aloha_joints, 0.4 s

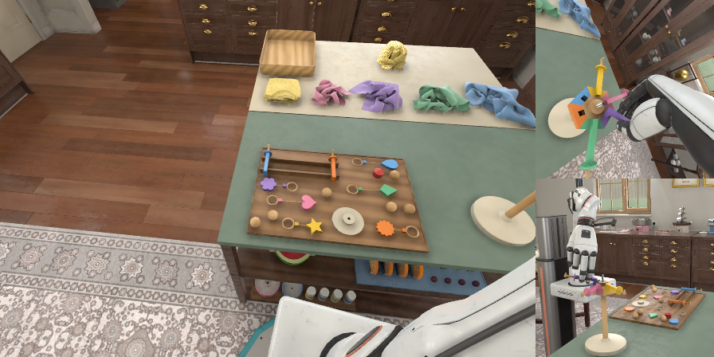R joints 42 21 75 -31 63 -10, 539 -484 1076, -21 -4 -98, 66 -74 -11, 5, tips 20 52 176, 33 79 177, 8 79 178, -14 61 79, -31 59 72. Torso joints 449. Base. Camera 14 173 1514, 60 15 -79, 25 -97 0
[0.737, 0.375, 1.311, -0.546, 1.107, -0.178, 0.04, 0.020, 0.052, 0.176, 0.033, 0.079, 0.177, 0.008, 0.079, 0.178, -0.014, 0.061, 0.079, -0.031, 0.059, 0.072, 0.449, 0.000, 0.000, 0.000]

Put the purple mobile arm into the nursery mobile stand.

[0.801, 0.238, 1.566, -0.312, 0.767, -0.105, 0.00, 0.023, 0.087, 0.161, 0.030, 0.062, 0.170, 0.008, 0.061, 0.168, -0.014, 0.062, 0.079, -0.030, 0.059, 0.072, 0.449, 0.000, 0.000, 0.000]
